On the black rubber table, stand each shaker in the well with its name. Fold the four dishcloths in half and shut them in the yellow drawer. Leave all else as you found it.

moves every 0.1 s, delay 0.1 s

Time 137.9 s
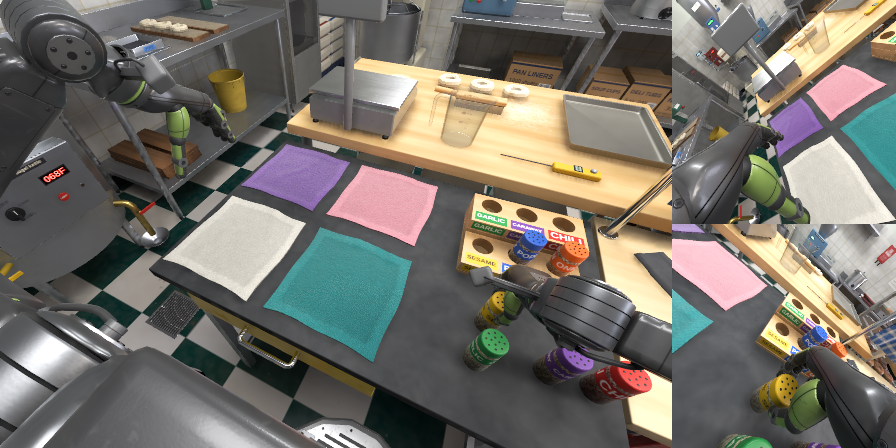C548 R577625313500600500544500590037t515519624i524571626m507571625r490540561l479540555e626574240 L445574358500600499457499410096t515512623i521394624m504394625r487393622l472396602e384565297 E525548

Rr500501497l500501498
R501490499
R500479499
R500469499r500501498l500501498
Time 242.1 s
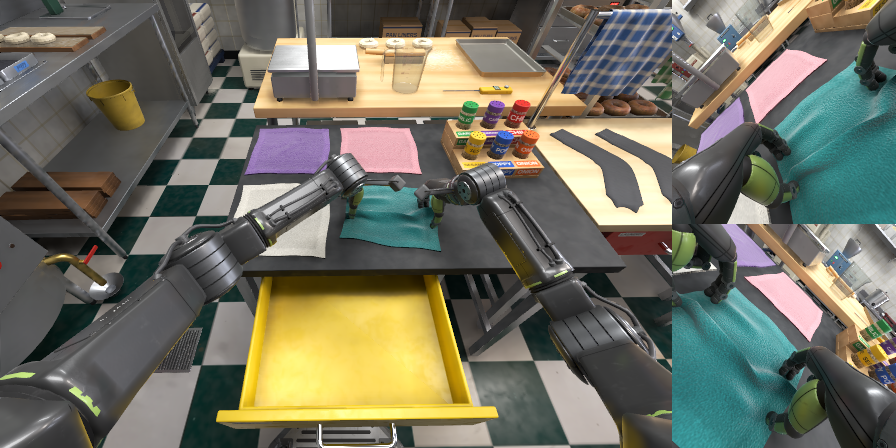C550 R560640379500600501486499599055t515511624i524581626m506581625r490540566l479539560e593606285 L514640382500600499486499401037t514480625i524428625m506428625r490460566l479461560e452592308 E500550

Rt501512499i500494499m500495499r500500498l500501499 L499502500t501490498i500504499m500504499r500500499l500500499
Rt501522498i499490499m500491498r500500497l501500497 Lt502483496i499508498m500507498r500500497l500500497
Rt502524496i499488498m500488497l501501497 Lt502482496i499507499m500507498
R500503498t502522495i499486498m500488498r500500497 L499502500t502480495i499507499m500508498r500500497l501500497
Rt501512497r500500497l501500497 Lt501483495i500506499m500507498r500500497
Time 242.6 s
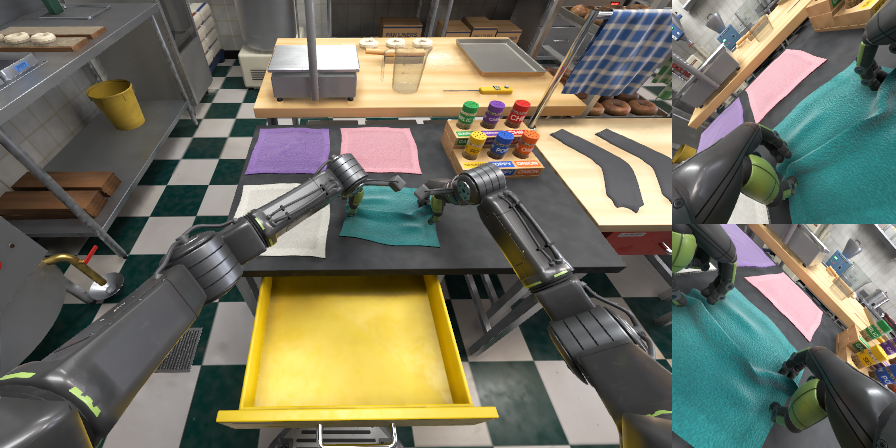C550 R560640379500600501486499599022t517534621i523573624m506569623r490540563l479540557e593606285 L514640382500600499486499401016t516467622i523436624m506435623r490460563l479461556e452592308 E500550

R500503497t499501501i500492500m500496501l500500498 L499502499t500490497i500505499m500505499l501499498
Rt499494503i500495500m500499501r500500497l500500498 Lt499499501i500502500m500501501r500500497l500500498
R500504496t499493503m500500501l500500498 Lt499504502m500499501l500500498
Rt499494502r499501497l500501498 L498502498t499505502i500500501m500499501r500499497l500500498
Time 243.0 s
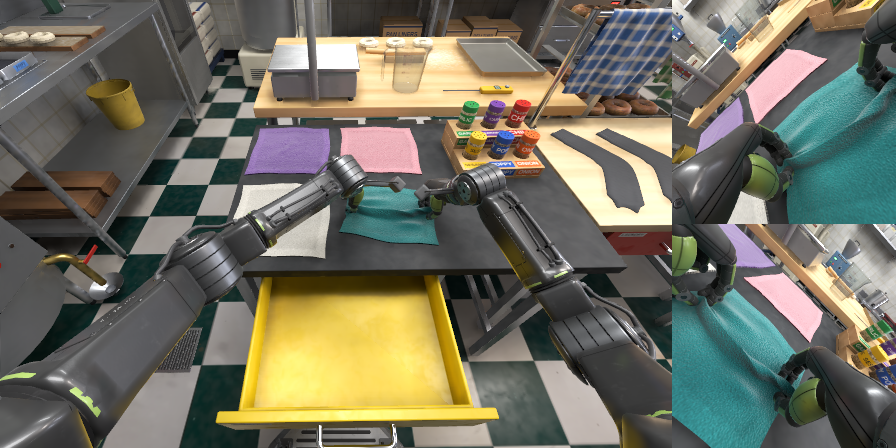C550 R560640379500600502486498599018t516535622i523570625m506566624r491540560l479540554e593606284 L515640382500600500486500401008t517460621i523438624m506438623r490460560l479460554e452592307 E500550

Rt499494502i500496500m500500501r499501499 Lt498506502m500499501l500499499
Rr499501500l500501501 L499503498t498506502r499498500
Rt499494501r500501501 Lm500499501r499499501l500499501
Rt499493501i501498500m500502501r500500502l500500502 Lt499505501i501498500m500497501r500500503l500500502
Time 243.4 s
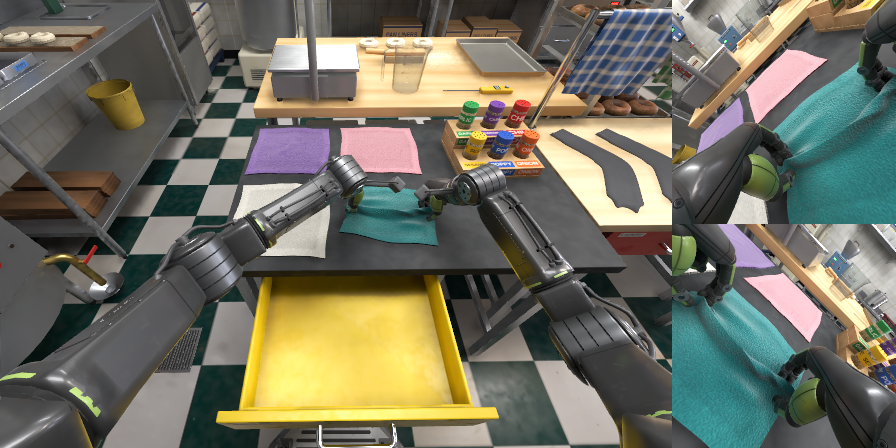C550 R560640379500600502486498599021t516533623i523570625m506566624r490541559l478541553e593606285 L515640382500600500486500401013t516465623i523438625m506438624r490458558l479460553e452592307 E500550

Rt499490502i501501500m500505501r500498503l500500503 Lt499506502i501497501m500496502r500500504l500501504
Rt500489502i500503500m500507501r500498504l501498505 Lt499507502i501496501m500495502r500500504l500501502
Rt500489501i500503500l501498503 L499503498t499506501i501496501r500500503l500500502
Rt500488501m500506501r500500502l501499503 Lt500506501i501495501m500495502r500500502l500500502
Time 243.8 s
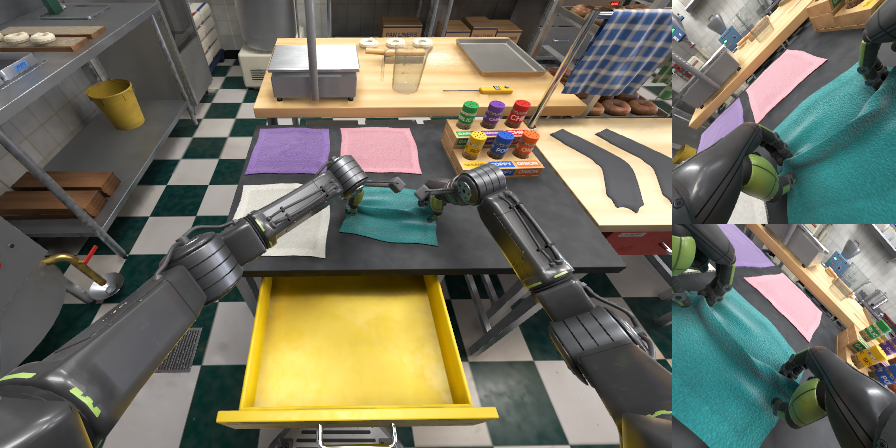C550 R560640379500600502486498599027t515529624i523572625m506570625r490539563l479539558e593606285 L514640382500600500486500401018t515469624i523436625m506436624r490458563l478460556e452592308 E500550

Rt500487501i501502500m500506501r500500502 Lt500506501r500500502
Rt500488501i501502500r500501501l500500501 Lt500505501i501495501m500495502l500500502
Rt500497501i500501500m500501500r500501501 Lt500503501i501497501m500497502r500501501
R500504498t500505500i500497500m500497500r500501500l500500499 Lr500501501l501500501
